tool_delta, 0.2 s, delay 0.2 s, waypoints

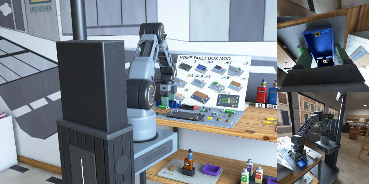R 151 403 1559, 0 100 0, 51 0 86, 68. Base. Camera 1281, -1 21 98, 100 3 0

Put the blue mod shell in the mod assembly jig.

R500500500500500500483 B500500500
